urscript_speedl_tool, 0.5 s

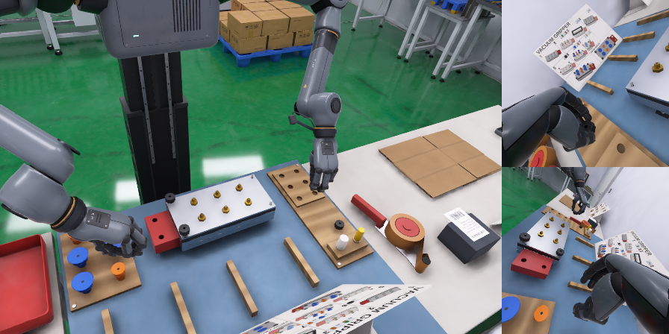R -217 637 407, 1 100 0, 99 -1 12, 39, tips 17 19 123, 26 74 125, 6 75 124, -13 40 67. L 250 697 699, 0 100 0, -13 0 99, 18, tips 16 -28 124, 25 -63 125, 6 -63 125, -13 -40 61. Base. Camera 821, 6 68 73, 100 -9 0

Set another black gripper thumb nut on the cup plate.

speedl(in_tool([0.001, -0.002, 0.001, 0.00, 0.00, 0.00]), a=5) # right
rq_move(152) # right
set_thumb([0.000, 0.000, 0.000]) # right
set_index([0.000, 0.000, 0.000]) # right
set_middle([0.000, 0.000, 0.000]) # right
set_ring([0.000, 0.000, 0.000]) # right
speedl(in_tool([0.218, -0.062, -0.013, 0.00, 0.00, 0.00]), a=5) # left
rq_move(245) # left
set_thumb([0.000, 0.000, 0.000]) # left
set_index([0.000, 0.000, 0.000]) # left
set_middle([0.000, 0.000, 0.000]) # left
set_ring([0.000, -0.002, -0.006]) # left
set_base([0.000, 0.000, 0.000])
